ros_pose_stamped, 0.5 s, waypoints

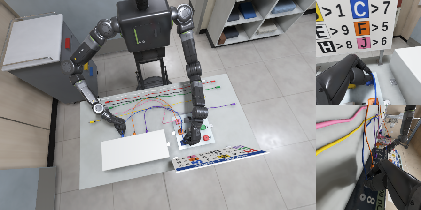R 544 -298 44, 84 0 -55, 0 100 0, 0, tips 15 39 125, 16 55 126, 6 44 69, -9 40 61, -20 39 55. L 690 99 83, 10 -54 -84, -99 -17 0, 0, tips 15 -39 125, 17 -53 126, 6 -44 70, -10 -41 62, -21 -39 56. Base. Camera 770 -48 1003, -36 3 -93, 19 98 -5
right_pose: {position: {x: 0.5440, y: -0.2976, z: 0.0440}, orientation: {x: -0.001, y: 0.880, z: 0.000, w: 0.476}}
right_gripper: {position: 0.0000}
right_thumb: {thumb_x: 0.0151, thumb_y: 0.0385, thumb_z: 0.1247}
right_index: {index_x: 0.0161, index_y: 0.0548, index_z: 0.1260}
right_middle: {middle_x: 0.0061, middle_y: 0.0441, middle_z: 0.0686}
right_ring: {ring_x: -0.0094, ring_y: 0.0401, ring_z: 0.0610}
right_little: {little_x: -0.0205, little_y: 0.0390, little_z: 0.0551}
left_pose: {position: {x: 0.6897, y: 0.0991, z: 0.0830}, orientation: {x: 0.733, y: -0.617, z: 0.220, w: 0.183}}
left_gripper: {position: 0.0000}
left_thumb: {thumb_x: 0.0155, thumb_y: -0.0391, thumb_z: 0.1254}
left_index: {index_x: 0.0169, index_y: -0.0528, index_z: 0.1261}
left_middle: {middle_x: 0.0063, middle_y: -0.0438, middle_z: 0.0701}
left_ring: {ring_x: -0.0095, ring_y: -0.0405, ring_z: 0.0619}
left_little: {little_x: -0.0213, little_y: -0.0391, little_z: 0.0564}
base: {forward: 0.0000, left: 0.0000, turn_left: 0.000}

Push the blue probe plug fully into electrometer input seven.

right_pose: {position: {x: 0.5635, y: -0.2977, z: 0.0485}, orientation: {x: 0.000, y: 0.878, z: 0.000, w: 0.478}}
right_thumb: {thumb_x: 0.0160, thumb_y: 0.0533, thumb_z: 0.1196}
right_index: {index_x: 0.0181, index_y: 0.0419, index_z: 0.1212}
right_middle: {middle_x: 0.0061, middle_y: 0.0441, middle_z: 0.0635}
right_ring: {ring_x: -0.0104, ring_y: 0.0410, ring_z: 0.0570}
right_little: {little_x: -0.0205, little_y: 0.0407, little_z: 0.0515}
left_pose: {position: {x: 0.6865, y: 0.1005, z: 0.0623}, orientation: {x: 0.733, y: -0.617, z: 0.218, w: 0.183}}
left_gripper: {position: 0.0006}
left_thumb: {thumb_x: 0.0167, thumb_y: -0.0534, thumb_z: 0.1203}
left_index: {index_x: 0.0191, index_y: -0.0388, index_z: 0.1211}
left_middle: {middle_x: 0.0063, middle_y: -0.0448, middle_z: 0.0655}
left_ring: {ring_x: -0.0097, ring_y: -0.0417, ring_z: 0.0585}
left_little: {little_x: -0.0216, little_y: -0.0412, little_z: 0.0527}
